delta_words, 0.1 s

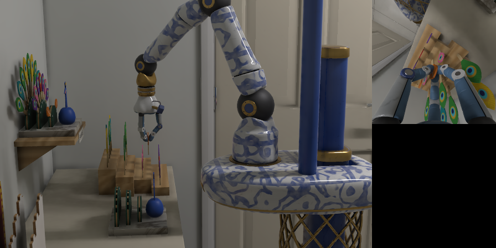R -136 424 1834, 0 100 4, -100 0 -8, 0, tips 0 -7 145, 4 5 145, -5 5 144. Base. Camera 1394, 0 20 98, 100 1 0

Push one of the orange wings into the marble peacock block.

R right 11 up 8 near 50 tipaway 6 open 42t500531476i467478464m532479466 B500500500
